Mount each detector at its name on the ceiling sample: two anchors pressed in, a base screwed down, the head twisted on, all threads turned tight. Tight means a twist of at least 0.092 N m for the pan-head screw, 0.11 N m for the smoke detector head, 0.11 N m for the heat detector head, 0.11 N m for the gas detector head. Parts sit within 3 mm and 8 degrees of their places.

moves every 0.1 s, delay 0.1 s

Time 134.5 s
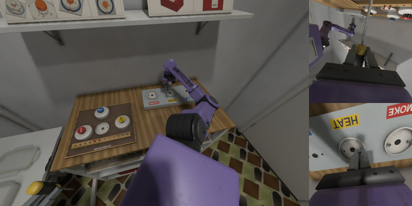C549 R525640407500600500402500480008e569602338 L416611255545506589411500545029e415579130 E438549

R499503501
R499504500
R500503500
hold
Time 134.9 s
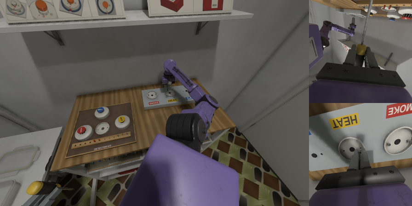C549 R524640408500600500402500480008e569602338 L416611255545506589411500545029e415579131 E438549

hold
R500500500
R500498500
R501498499
R501498498
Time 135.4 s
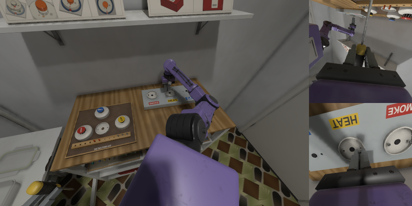C549 R524640407500600500402500480008e569602338 L416611255545506589411500545029e415579131 E438549

R501501498e499505498
R500503498
R500504499
R500503500
